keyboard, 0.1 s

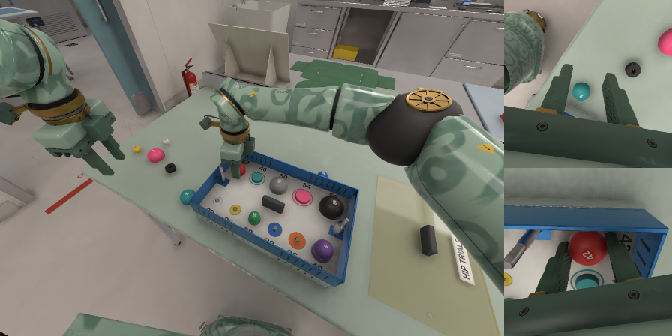R -38 402 339, 1 100 1, 22 -1 98, 40. L -307 294 265, 0 100 1, 7 -1 100, 36. Base. Camera 456, 0 76 65, 100 0 0

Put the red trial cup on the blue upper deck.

R> r1 x10
